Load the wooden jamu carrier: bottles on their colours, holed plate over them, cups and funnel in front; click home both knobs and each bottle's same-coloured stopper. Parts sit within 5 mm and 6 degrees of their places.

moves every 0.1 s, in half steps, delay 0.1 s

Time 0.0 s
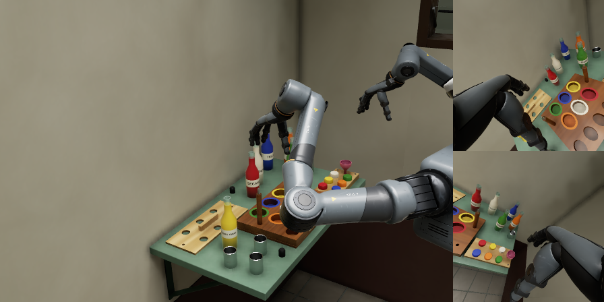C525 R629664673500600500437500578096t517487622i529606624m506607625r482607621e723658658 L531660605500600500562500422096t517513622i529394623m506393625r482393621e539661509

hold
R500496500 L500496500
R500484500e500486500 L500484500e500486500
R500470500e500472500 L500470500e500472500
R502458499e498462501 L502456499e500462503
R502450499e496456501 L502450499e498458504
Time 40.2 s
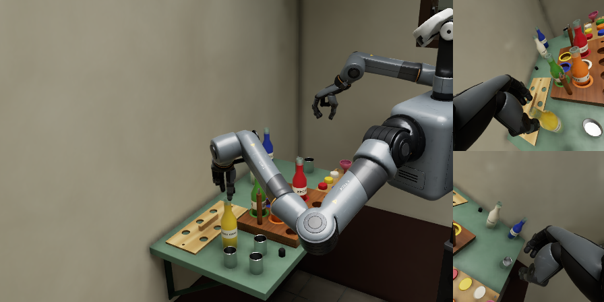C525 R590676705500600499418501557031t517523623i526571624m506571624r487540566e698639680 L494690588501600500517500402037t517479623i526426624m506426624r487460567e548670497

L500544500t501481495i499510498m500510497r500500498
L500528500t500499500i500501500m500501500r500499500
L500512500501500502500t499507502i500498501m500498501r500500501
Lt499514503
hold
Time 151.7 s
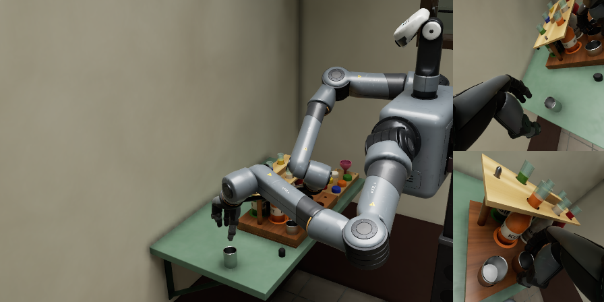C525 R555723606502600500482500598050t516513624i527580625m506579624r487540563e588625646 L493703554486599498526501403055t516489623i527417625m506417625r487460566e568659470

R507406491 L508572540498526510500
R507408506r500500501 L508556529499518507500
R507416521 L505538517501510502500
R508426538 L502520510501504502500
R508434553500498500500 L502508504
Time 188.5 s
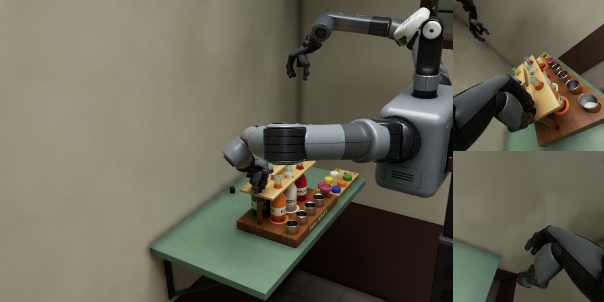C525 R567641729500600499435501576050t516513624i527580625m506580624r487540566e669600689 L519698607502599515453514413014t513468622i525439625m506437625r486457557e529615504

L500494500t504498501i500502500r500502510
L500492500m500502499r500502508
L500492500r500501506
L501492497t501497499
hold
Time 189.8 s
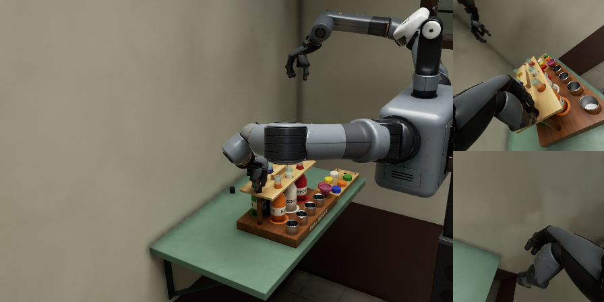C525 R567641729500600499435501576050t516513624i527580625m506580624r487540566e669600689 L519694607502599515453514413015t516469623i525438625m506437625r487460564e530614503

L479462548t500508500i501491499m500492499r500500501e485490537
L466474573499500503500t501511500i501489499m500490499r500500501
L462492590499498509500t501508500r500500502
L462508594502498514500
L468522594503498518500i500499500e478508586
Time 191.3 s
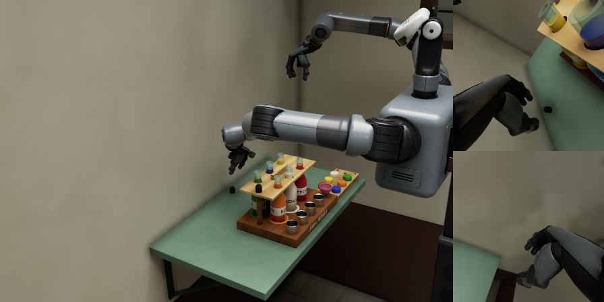C525 R567642729500600499435501576050t516513624i527580625m506580624r487540566e669600689 L500711669468593517453500411038t517480623i526426624m506426624r487460567e525627564

L488568538
L492556523
L497540512
L497520503
L498508501
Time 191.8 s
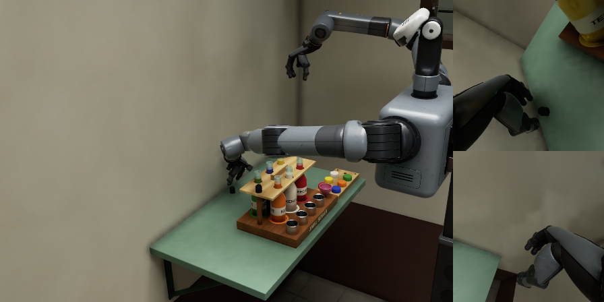C525 R567642729500600499435501576050t516513624i527580625m506580624r487540566e669600689 L498727679466593517454500411038t517480623i526426624m506426624r487460567e533646576

hold
L502504499
hold
hold
hold
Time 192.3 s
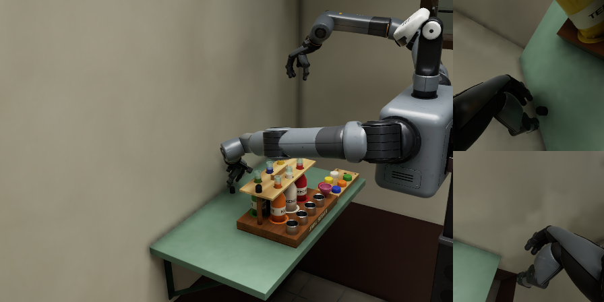C525 R567642729500600499435501576050t516513624i527580625m506580624r487540566e669600689 L498728679466592517454500411038t517480623i526426624m506426624r487460567e533646576

L500508500t500498500i500502500m500502500
L498518501t500497500i500501500m500501500
L499530503r500500498
L499536503t500499500i500499500r500501500
L502534499t500498500i500501500m500501500r500500499
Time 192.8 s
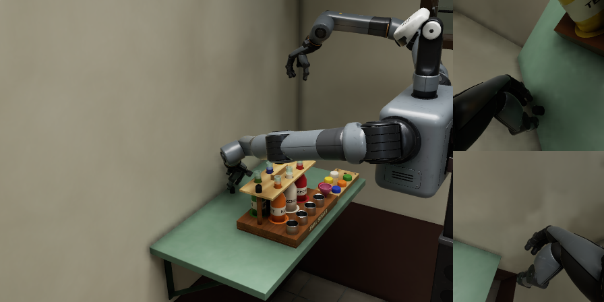C525 R567642729500600499435501576050t516513624i527580625m506580624r487540566e669600689 L497733679466592518454500411034t517478623i526427624m506427624r487460566e535650577

L499522498t500501500m500502500r500500501
L499510498t500498500i500501500m500501500
Lr500500499
Lt500501500i500501500r500500501
hold
Lt500498500i500502500m500502500r500500501
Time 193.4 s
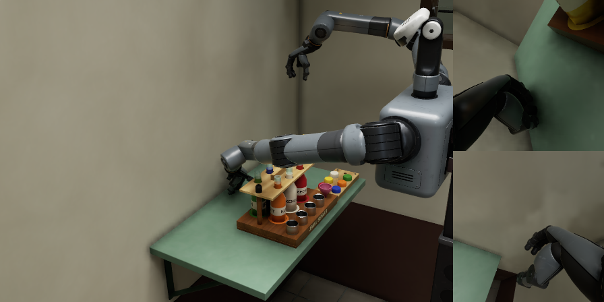C525 R567642729500600499435501576050t516513624i527580625m506580624r487540566e669600689 L498737679466592518454500411033t517478623i526428624m506428624r487460567e539654579

Lt500496500i500504500m500504500
Lm500504500
Lt500496500i500504500m500504500
Lt500496500i500504500m500504500
Li500504500m500504500
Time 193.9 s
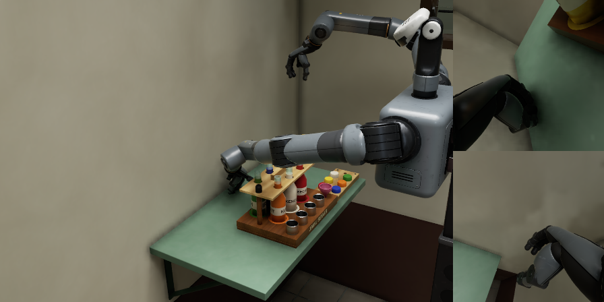C525 R567642729500600499435501576050t516513624i527580625m506580624r487540566e669600689 L497737679466592518454500411024t517473623i525433624m506433624r487460567e538654579

Lt500497500i500504500m500504500
Lt500496500i500504500m500505500
Li500504500m500505500
Lt500501500i500504500m500499500
L500500500t502481493i499508497m500508496r500500498
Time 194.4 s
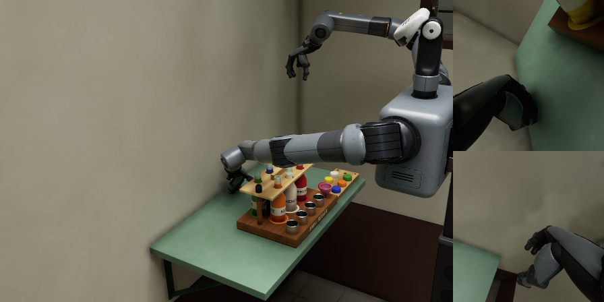C525 R567642729500600499435501576050t516513624i527580625m506580624r487540566e669600689 L497737679466592518454500411016t517470624i525438625m506438625r487460567e538654579

Lt505461482i499517493m500518491r500500497
L500498500t506455476i498520491m500522489r500500497
L500488500t504464483i499517493m500519491r500500497e492488501
L500476500t504467484r500500497e484476494
L500472500r500500497e483476490
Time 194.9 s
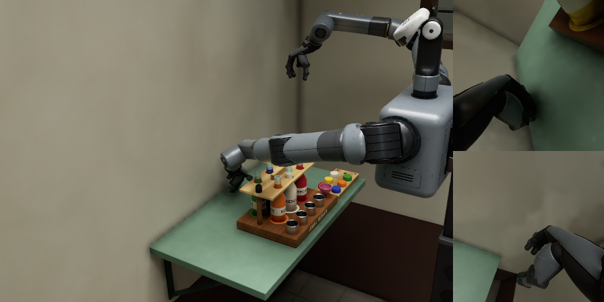C525 R567642729500600499435501576050t516513624i527580625m506580624r487540566e669600689 L497735679466592518454500411011t517466623i525439624m506437625r487460563e538653579

L502478499r500500497e488482492
L500486500e494488496
Lr500499497
hold
hold
L503488501501500497500r500499498
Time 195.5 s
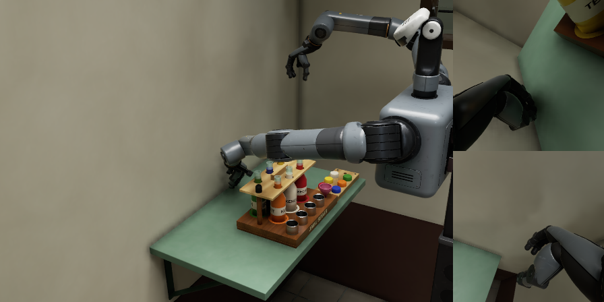C525 R567642729500600499435501576050t516513624i527580625m506580624r487540566e669600689 L497731679466592517454500411011t517466623i525439624m506437625r487459558e535649578

L509474501501502497500
L516452502
L525432502499506498500
L534412503500508496500e476430480
L542402502500510496500t505465482i499518492m500521489r500499500
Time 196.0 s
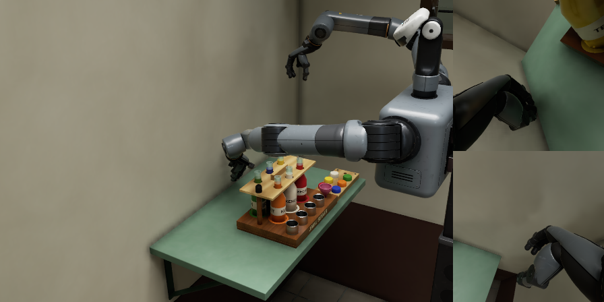C525 R567642729500600499435501576050t516513624i527580625m506580624r487540566e669600689 L501722680468593519452501412011t517466623i525439624m506437625r487458556e531641574

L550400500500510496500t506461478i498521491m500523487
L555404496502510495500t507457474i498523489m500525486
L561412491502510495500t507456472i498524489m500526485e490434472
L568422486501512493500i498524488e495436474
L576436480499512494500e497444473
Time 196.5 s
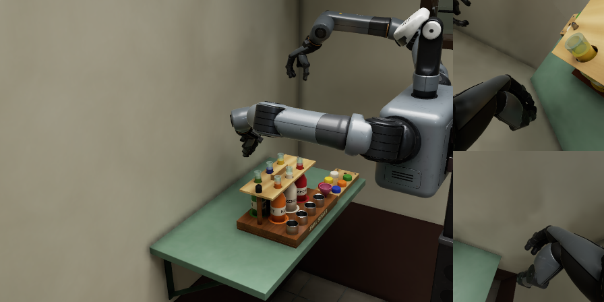C525 R567642729500600499435501576050t516513624i527580625m506580624r487540566e669600689 L516695679474594523443504418010t517465622i525439624m506437624r486457556e527618566

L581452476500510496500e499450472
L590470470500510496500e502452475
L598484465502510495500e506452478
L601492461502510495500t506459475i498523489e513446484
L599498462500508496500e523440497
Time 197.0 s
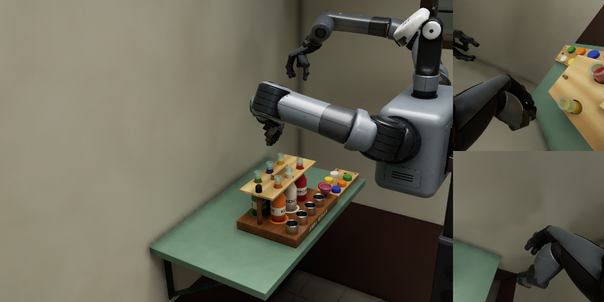C525 R567642729500600499435501576050t516513624i527580625m506580624r487540566e669600689 L540685671480594526436508424010t516465622i525440623m506437625r486457556e528604559

L588508467500506496500t508457473i498523489m500527484e538432517
L578522473498506496500e570412546
L551528482e583418562
L525526492e568450553
L509518496e534482529
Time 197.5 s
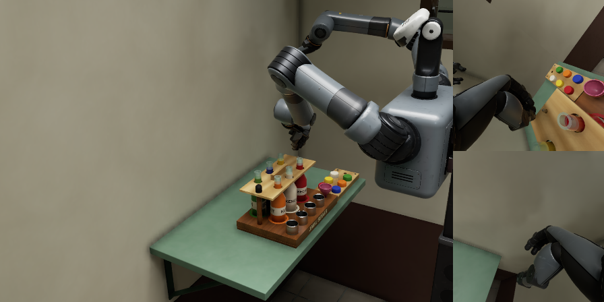C525 R567641729500600499435501576050t516513624i527580625m506580624r487540566e669600689 L558689664484595527433509427010t516465622i525440623m506437625r486457556e542587568

Le511496511
L497504497
hold
hold
hold
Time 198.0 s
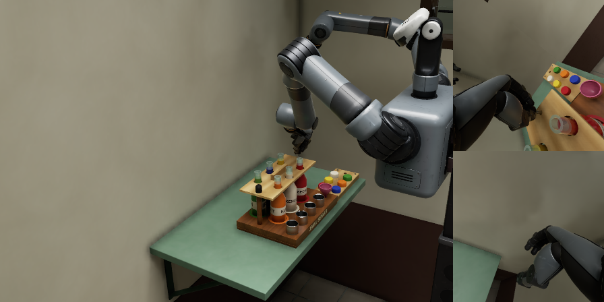C525 R567641729500600499435501576050t516513624i527580625m506580624r487540566e669600689 L559691663484595527433509427010t516465622i525440623m506437625r486457556e546584572

hold
Lm500528483
hold
hold
L503502501498500496500
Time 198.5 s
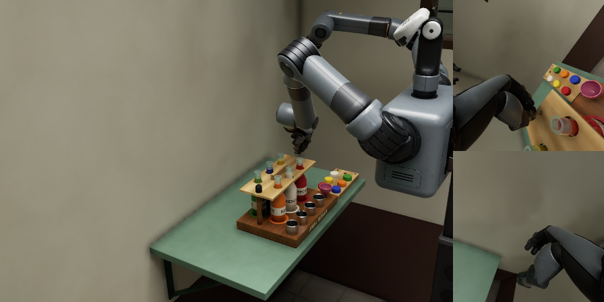C525 R567642729500600499435501576050t516513624i527580625m506580624r487540566e669600689 L559691663484595527433509427010t516465622i525440623m506437625r486457556e546584572

L505502502495502493500
L510506504492504491500
L489502500492500491500e406628438
L479498496492496492500e444592455
L486496497496498495500e477544477
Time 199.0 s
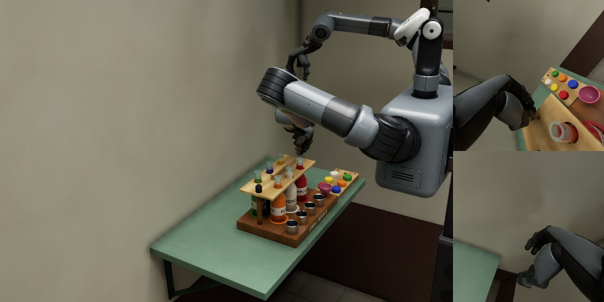C525 R567642729500600499435501576050t516513624i527580625m506580624r487540566e669600689 L561692664490597522432509427010t516465622i525440623m506437625r486457556e529604562

L500498500497500497500
L503498503499500498500
hold
hold
hold
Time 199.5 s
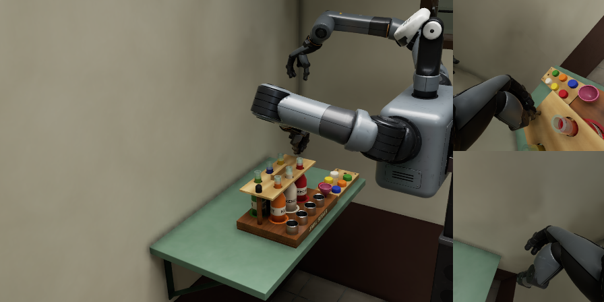C525 R568642730500600499435501576050t516513624i527580625m506580624r487540566e669600689 L559692664492598519434509426010t516465622i525440623m506437625r486457556e526610559

hold
L502500499
hold
Lt509457473m500528482
L499502498
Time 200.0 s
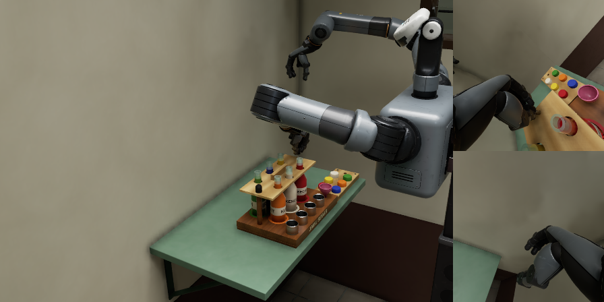C525 R567642729500600499435501576050t516513624i527580625m506580624r487540566e669600689 L559692664492598519433509426010t516465622i525440623m506437625r486457556e526610559

L502504499498500501500
L504508498
L504510498
L504510498
L502510499
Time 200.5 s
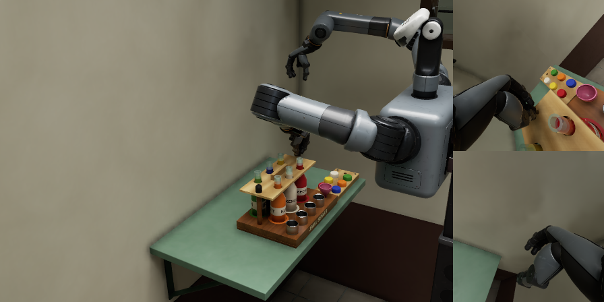C525 R567642729500600499435501576050t516513624i527580625m506580624r487540566e669600689 L559694663492598518433508426010t517465622i525440623m506437624r486457556e526610560

L500508500
L500506500
L500504500
hold
hold
